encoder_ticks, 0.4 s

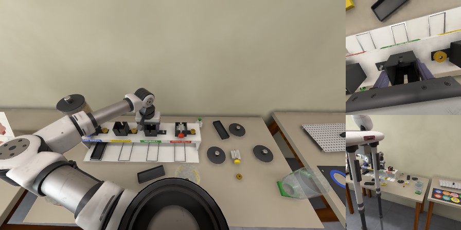R joints -75 93 99 118 92 80 137, 652 121 160, 1 0 -100, 0 100 0, 61. Torso joints 666. Base. Head 1 49. Camera 248 1 735, 66 1 -75, 1 -100 0
1196,3111,3172,3395,3090,2962,3603,61,666,0,0,2048,2054,2601

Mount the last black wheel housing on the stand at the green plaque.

1197,3110,3171,3396,3089,2961,3601,73,666,0,0,2048,2055,2601
